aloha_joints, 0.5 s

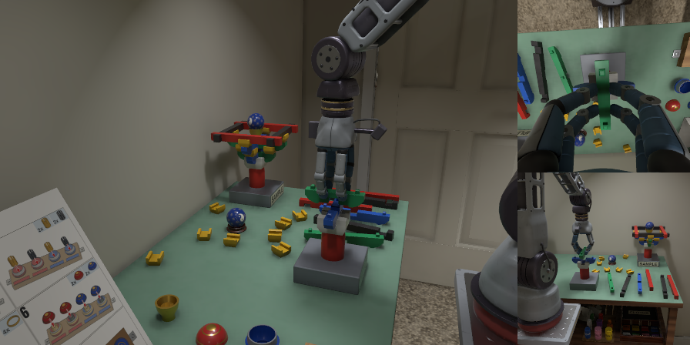R joints 17 2 132 0 47 -105, 638 -100 965, -1 0 -100, 3 100 0, 12, tips 18 -14 146, 18 14 147, -18 15 146, -18 -13 146. Torso joints 345. Base. Camera 494 672 1263, 35 -88 -32, -93 -36 -2
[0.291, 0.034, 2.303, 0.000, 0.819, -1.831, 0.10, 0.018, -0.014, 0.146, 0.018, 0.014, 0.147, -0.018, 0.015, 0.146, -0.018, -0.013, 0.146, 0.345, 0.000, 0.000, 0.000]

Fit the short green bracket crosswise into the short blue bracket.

[0.290, 0.048, 2.318, -0.003, 0.788, -1.836, 0.00, 0.018, 0.001, 0.139, 0.018, -0.010, 0.135, -0.018, -0.006, 0.136, -0.018, 0.009, 0.136, 0.345, 0.000, 0.000, 0.000]
